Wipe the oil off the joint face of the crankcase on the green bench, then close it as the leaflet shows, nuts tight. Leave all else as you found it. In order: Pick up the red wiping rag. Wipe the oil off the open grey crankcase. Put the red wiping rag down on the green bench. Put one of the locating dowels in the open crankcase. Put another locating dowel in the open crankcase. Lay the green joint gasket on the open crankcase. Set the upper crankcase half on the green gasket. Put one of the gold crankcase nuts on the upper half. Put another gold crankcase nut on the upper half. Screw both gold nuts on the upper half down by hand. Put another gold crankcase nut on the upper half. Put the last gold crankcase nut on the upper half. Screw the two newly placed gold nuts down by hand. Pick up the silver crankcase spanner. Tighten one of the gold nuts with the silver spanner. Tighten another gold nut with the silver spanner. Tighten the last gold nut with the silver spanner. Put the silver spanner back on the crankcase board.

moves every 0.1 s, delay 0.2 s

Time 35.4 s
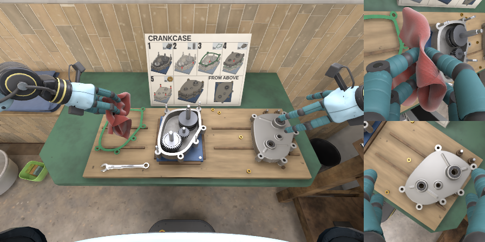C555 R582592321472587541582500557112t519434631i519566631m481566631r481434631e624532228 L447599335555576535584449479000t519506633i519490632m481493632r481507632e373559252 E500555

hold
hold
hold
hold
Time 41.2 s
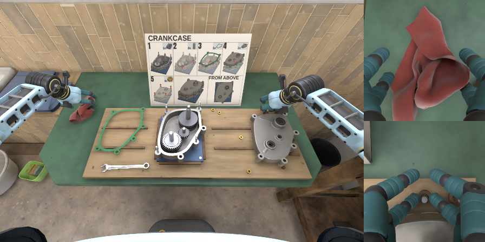C555 R592638366501589545600500499008t519489631i519512631m481512631r481488631e611581267 L389639374495589545599500512085t518551631i519449631m481450631r481550631e388576273 E500555

Rt500503500m500497499r500503499 L502484498
Rt500502498i500495497m500492496r500508496 L502474497
Rt500506496i500489494m500485493r500515493 L501463496
R500498499t500511494i500483490m500479490r500521490 L500457496
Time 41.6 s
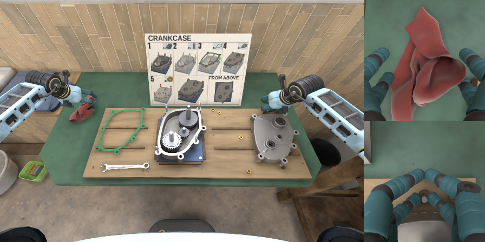C555 R592637366501589545600500499000t519493632i519507632m481512632r481489632e611581267 L390636374495589545599500512085t518551631i519449631m481450631r481551631e387575273 E500555

R500492499t500505498i500492496m500487495r500512495 L500454496
R500484499t500501500i500498499m500494498r500506498 L501453496500499500500
R500475499t500499500i500499499 L503454495499497500500
R500468498 L506456495498493500500
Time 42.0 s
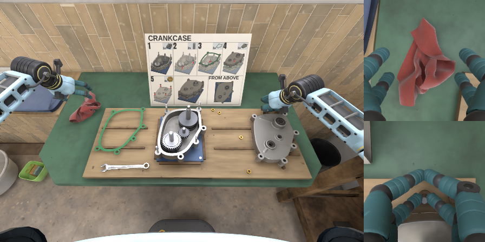C555 R592636366501589545600500499000t519494630i519506630m481510631r481490631e611580267 L390622373495589545599500512085t518551631i519449631m481450631r481551631e384570271 E500555

R497464497500499500500 L512463495496486499500
R492463496500496500500t500501499 L518473495494478498500
R480469491500491500500 L524487495492472497500
R466478485500485501500t500502499 L527499495491468496500
